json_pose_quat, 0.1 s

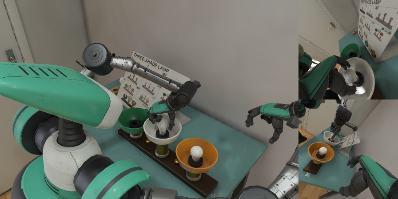R 540 -331 274, 2 14 -99, 18 97 14, 70, tips 15 5 124, 23 90 125, 6 89 125, -10 40 66, -21 39 60. L 416 -9 193, 1 0 -100, 13 -99 0, 60, tips 15 -10 124, 24 -84 126, 6 -84 126, -10 -40 66, -22 -39 59. Base. Camera -137 -504 823, 57 59 -57, 71 -70 -1
{"right": {"position": [0.540, -0.331, 0.274], "rotation": [0.003, 0.090, 0.993, 0.072], "gripper": 0.070, "thumb": [0.015, 0.005, 0.124], "index": [0.023, 0.090, 0.125], "middle": [0.006, 0.089, 0.125], "ring": [-0.010, 0.040, 0.066], "little": [-0.021, 0.039, 0.060]}, "left": {"position": [0.416, -0.009, 0.193], "rotation": [0.002, -0.998, -0.063, -0.003], "gripper": 0.060, "thumb": [0.015, -0.010, 0.124], "index": [0.024, -0.084, 0.126], "middle": [0.006, -0.084, 0.126], "ring": [-0.010, -0.040, 0.066], "little": [-0.022, -0.039, 0.059]}, "base": [0.000, 0.000, 0.000]}

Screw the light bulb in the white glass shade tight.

{"left": {"gripper": 0.051, "thumb": [0.015, -0.015, 0.124], "index": [0.023, -0.080, 0.126], "middle": [0.006, -0.079, 0.126], "little": [-0.021, -0.039, 0.059]}}
